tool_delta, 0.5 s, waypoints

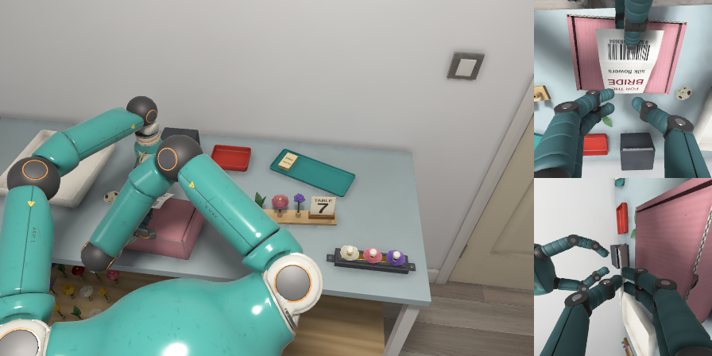R -327 906 787, 19 37 91, -6 93 -36, 0, tips 0 -8 145, 12 5 146, -12 6 146. L -302 891 871, -1 100 0, -98 -1 21, 23, tips 0 21 145, 12 -20 147, -12 -19 147. Base. Camera 1068, 0 71 70, 100 0 0

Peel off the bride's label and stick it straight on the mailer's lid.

R501525503500503500500t500507497i500495498m500496498 L506504525500501500501t500500500i500500500m500500500 B500500500
